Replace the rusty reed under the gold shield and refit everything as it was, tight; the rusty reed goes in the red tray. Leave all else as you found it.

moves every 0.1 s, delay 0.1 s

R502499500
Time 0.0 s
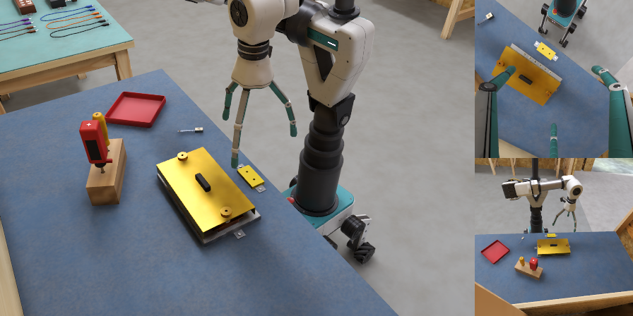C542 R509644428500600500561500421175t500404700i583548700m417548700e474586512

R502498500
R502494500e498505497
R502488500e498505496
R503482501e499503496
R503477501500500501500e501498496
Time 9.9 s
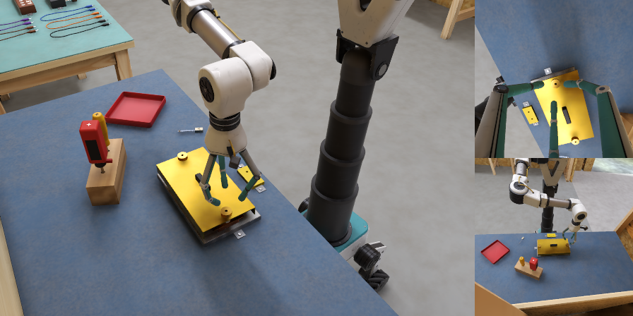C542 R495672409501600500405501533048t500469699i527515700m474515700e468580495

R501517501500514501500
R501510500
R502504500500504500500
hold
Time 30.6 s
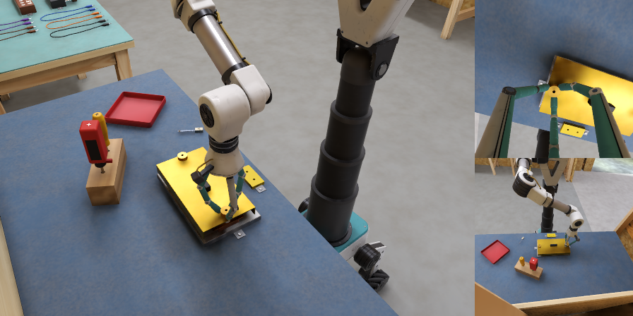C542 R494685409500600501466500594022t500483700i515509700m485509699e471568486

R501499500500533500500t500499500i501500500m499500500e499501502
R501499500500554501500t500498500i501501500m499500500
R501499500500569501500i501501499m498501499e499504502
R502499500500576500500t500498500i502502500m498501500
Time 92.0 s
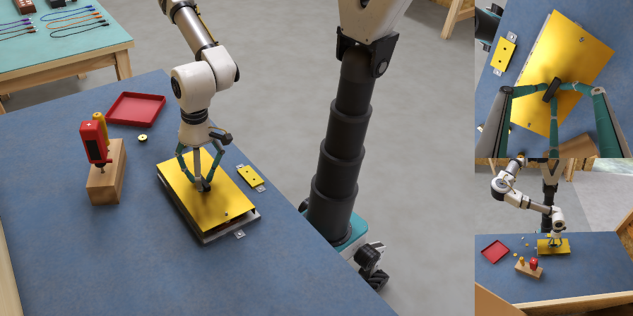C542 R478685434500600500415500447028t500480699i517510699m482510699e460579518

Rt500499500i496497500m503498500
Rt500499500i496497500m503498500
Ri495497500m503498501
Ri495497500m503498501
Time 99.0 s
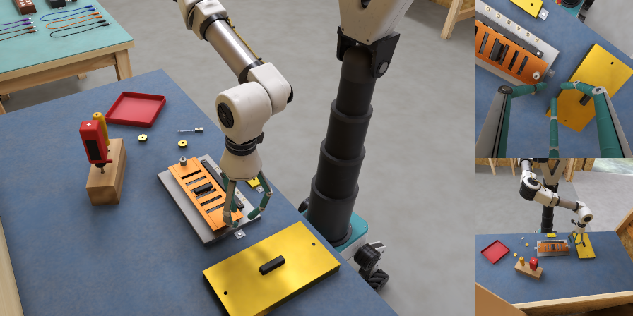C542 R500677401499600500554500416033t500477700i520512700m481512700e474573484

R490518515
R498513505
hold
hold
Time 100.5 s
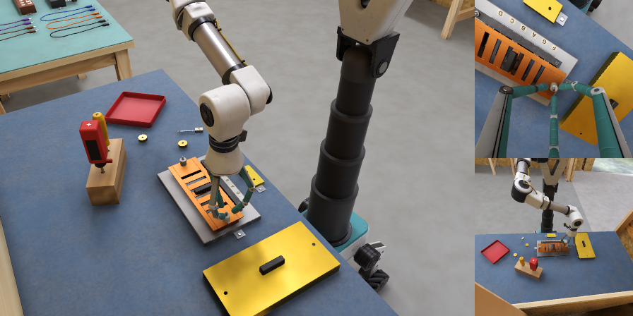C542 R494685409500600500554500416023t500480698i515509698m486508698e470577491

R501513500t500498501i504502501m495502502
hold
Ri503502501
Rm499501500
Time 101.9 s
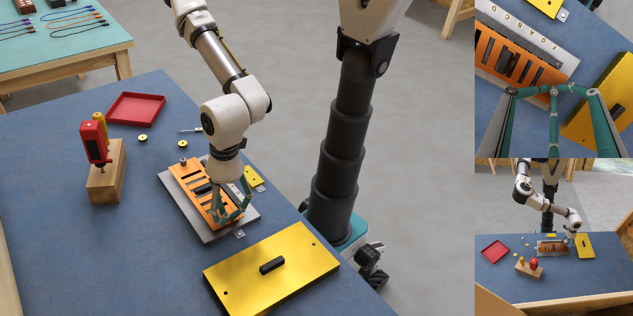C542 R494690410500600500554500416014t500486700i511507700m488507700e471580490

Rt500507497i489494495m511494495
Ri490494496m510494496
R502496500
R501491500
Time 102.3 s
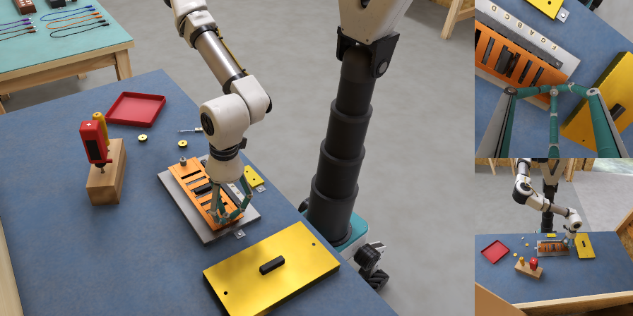C542 R494690410500600500554500416013t500487699i511506699m489507699e471580490

R501485500i490495496
R501482500
R502481500
R502481500
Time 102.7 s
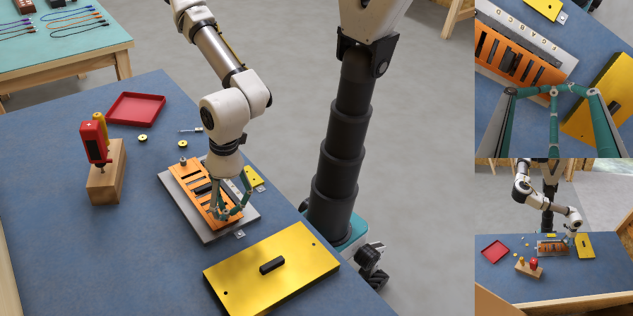C542 R494685410500600500554500416013t500487699i511505699m489507699e470578491

R501484500
hold
hold
R502498500
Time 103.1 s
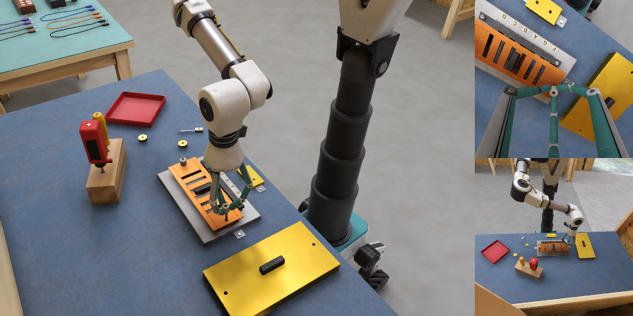C542 R494682410500600500554500416013t500487699i511505699m489507699e469576492

hold
hold
Ri489496496
hold
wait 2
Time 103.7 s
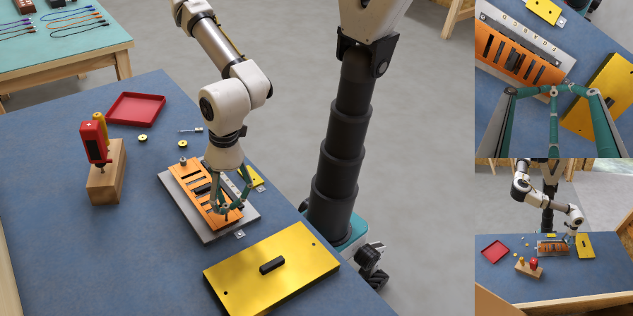C542 R494681410500600500554500416013t500487699i510506699m488507699e469576492

hold
R507493504
R516488511
R531492523e494495509
R546502534e494502512
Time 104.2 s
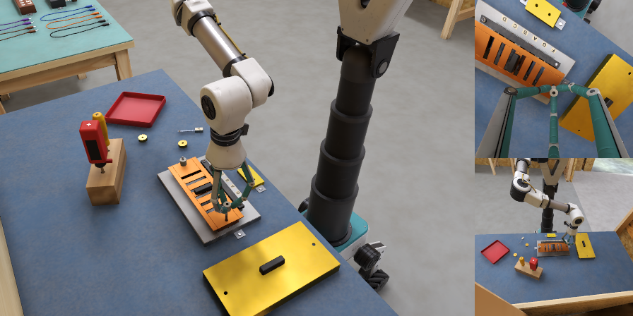C542 R496680411500600500554500416013t500487699i510506699m488507699e469575492

R558514542e496512512
R563522545e500520508
R560528544e502525507
R553532539e505528504
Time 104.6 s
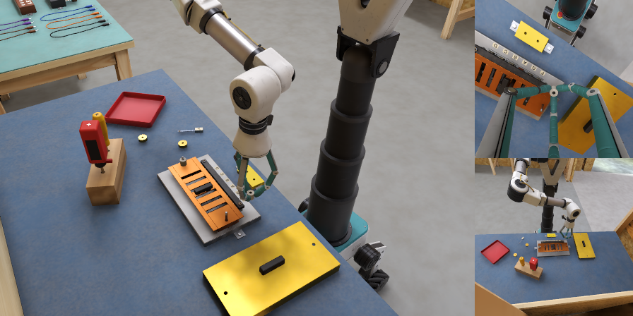C542 R512683422500600500554500416013t500487699i510506699m488507699e468577495

R536533526500500499500e506527503
R520531514e506522501
R508525504
R503519501500500500500
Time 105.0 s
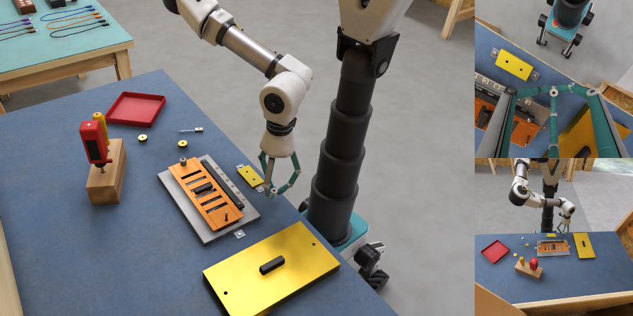C542 R525693432500600500554500416013t500487699i510506699m488507699e470586496

R502511500
R501505500
hold
hold
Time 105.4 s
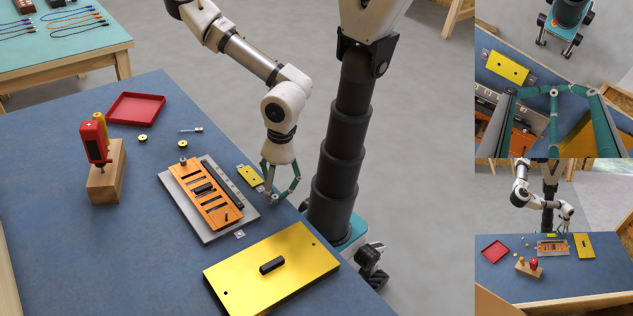C542 R526698432500600500554500416013t500487699i510506699m488506699e471589496

hold
Rt500505498i493496497m508496497
R501498500t500502499i498499499m503499499
Rt500499500i501500500m499500500
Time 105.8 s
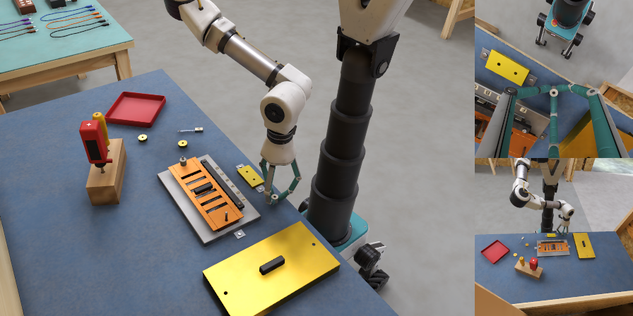C542 R526698432500600500554500416013t500487699i510506699m488507699e471589496

R501496500t500499500i501501500m499500500
R502495500t500498500i501501500m498501500
R502492499t500498500i502501500m498501500
R502485499t500495500i505503500m496502500
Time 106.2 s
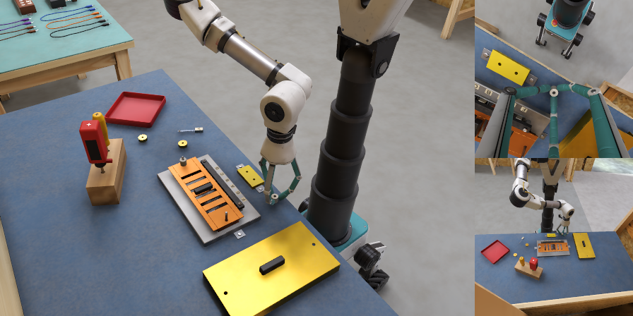C542 R525698432500600500554500416017t500485699i512507699m487508699e471589496

R499477500t500496501m497502500
R489470505
R475467511
R457471519t500499500
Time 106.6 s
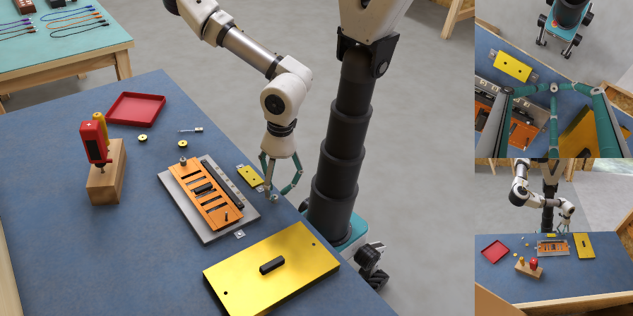C542 R525692432500600500554500416027t500480699i517510699m483510699e469585497

R444477525e475471547
R435483528e476473554
R432485530e479474556
R431486530e483477556
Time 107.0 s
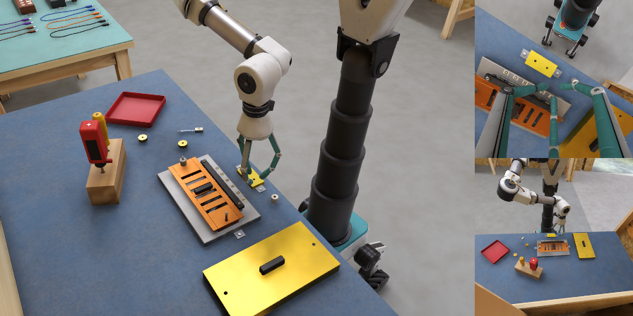C542 R506683441500600500554499416028t500480699i517510699m483510699e460574515

R431486530e486477556
R431487530e490479553
R431487529e493480550
R434491528e496484544
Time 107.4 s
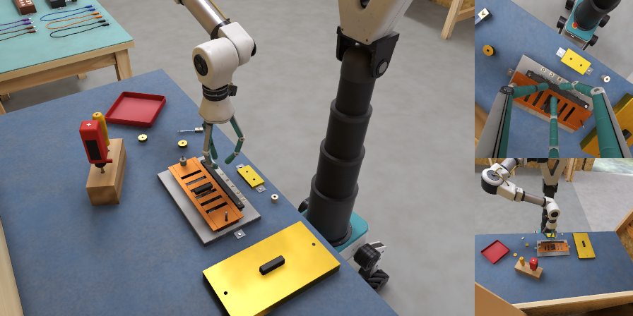C542 R486680450501600499554499416028t500479699i517510699m483510699e457569528

R440498526
R457508519
R476516511
R491515505
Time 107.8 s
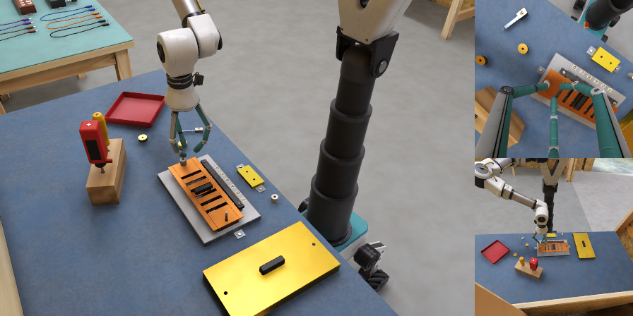C542 R465679459501600500554499416028t500479699i517510699m483510699e456566541

hold
hold
hold
hold
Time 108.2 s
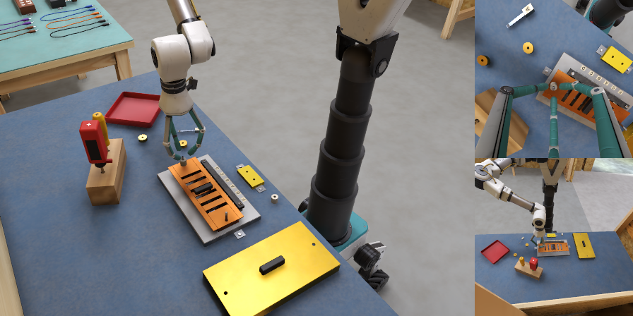C542 R464683460500600500554500416028t500479699i517510699m483510699e456567541

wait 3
R501506499
R501513499500500501500
R501520500
R501520500
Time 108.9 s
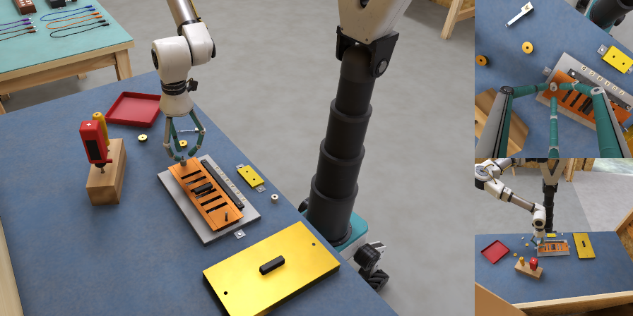C542 R464684460500600500554500416028t500479699i517510699m483510699e456568540

R501514500
R501507500
hold
hold
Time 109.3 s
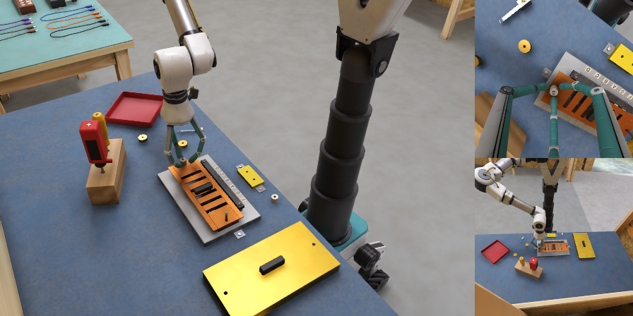C542 R463690460500600500554500416028t500479699i517510699m483510699e457572539

hold
Rt500505500i496498500m504498500
hold
Rt500505500i496498500m504498500
Rt500505500i496497500m504498500
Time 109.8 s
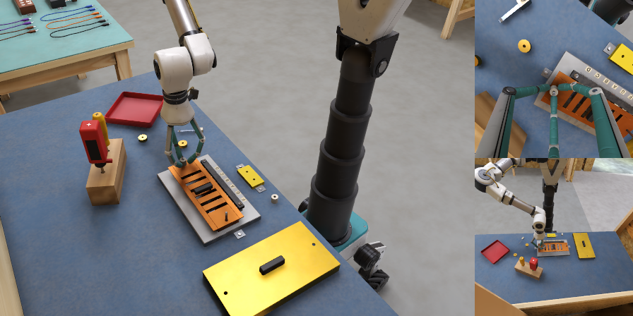C542 R463690460500600500554500416018t500485699i513508699m487508699e457572539

Rt500505500i496497500m504498500
Rt500501500i500499500m500499500
Rt500504498i495497498m505497498
Rt500508497i489494496m510494496
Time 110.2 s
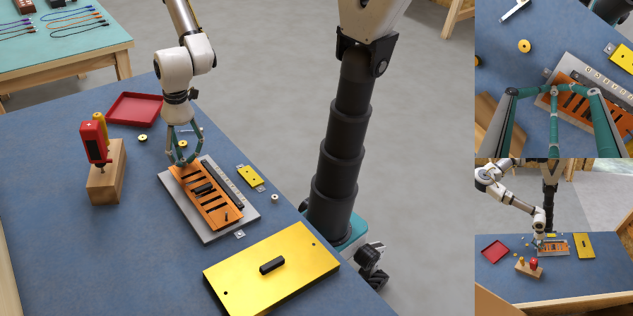C542 R463690460500600500554500416015t500487700i512507700m488507700e457572539

R501496500t500508497i489494496m511494496
R502491500
R501485500
R501481500
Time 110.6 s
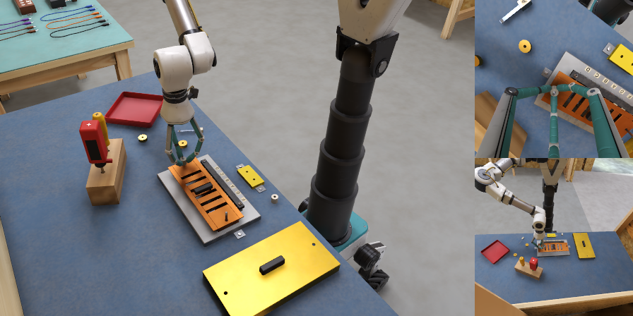C542 R463689460500600500554500416013t500488699i511506699m489507699e457571539

R501480500
R502481500
R502485500
hold
